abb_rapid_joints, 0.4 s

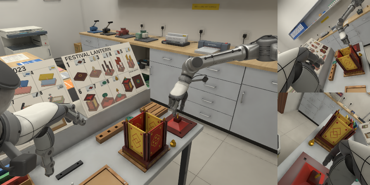R joints 64 68 -71 105 114 -53 -52, 592 -232 83, 0 1 -100, -1 100 1, 31, tips 13 18 134, 16 84 135, 7 47 80, -11 44 71. L joints 44 106 -38 119 146 -40 -48, 522 352 304, 17 -29 -94, -48 81 -34, 104, tips 9 10 133, 25 -112 135, 6 -113 135, -11 -113 131. Torso joints 705. Base. Camera 187 463 584, 63 -64 -45, -72 -69 -2
T_ROB_R: MoveAbsJ [64.3,67.5,-71.2,104.6,114.2,-52.6,-52.4], vmax, fine, tool0;
T_ROB_R: g_MoveTo 30.9;
T_ROB_R: Set_thumb [13.3,18.2,133.8];
T_ROB_R: Set_index [16.3,83.7,135.3];
T_ROB_R: Set_middle [6.6,46.9,80.0];
T_ROB_R: Set_ring [-11.2,43.9,71.4];
T_ROB_L: MoveAbsJ [44.0,106.2,-37.9,119.4,145.9,-40.5,-48.5], vmax, fine, tool0;
T_ROB_L: g_MoveTo 103.7;
T_ROB_L: Set_thumb [8.8,10.0,133.1];
T_ROB_L: Set_index [24.9,-112.4,134.9];
T_ROB_L: Set_middle [6.5,-112.7,135.3];
T_ROB_L: Set_ring [-11.4,-113.2,131.3];
Set_torso [705.0];
Set_base [0.0,0.0,0.0];

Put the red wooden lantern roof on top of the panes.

T_ROB_R: MoveAbsJ [62.7,65.7,-73.3,102.7,113.1,-50.1,-54.4], vmax, fine, tool0;
T_ROB_R: g_MoveTo 31.5;
T_ROB_R: Set_thumb [13.3,18.5,134.0];
T_ROB_R: Set_index [16.3,83.6,135.3];
T_ROB_R: Set_middle [6.5,46.9,80.2];
T_ROB_R: Set_ring [-11.2,43.9,71.5];
T_ROB_L: MoveAbsJ [44.1,106.2,-37.8,119.3,146.0,-40.6,-48.3], vmax, fine, tool0;
T_ROB_L: Set_thumb [8.8,9.9,133.1];
T_ROB_L: Set_middle [6.5,-112.6,135.3];
T_ROB_L: Set_ring [-11.4,-113.1,131.3];
Set_torso [703.2];
Set_base [-0.1,0.0,0.0];
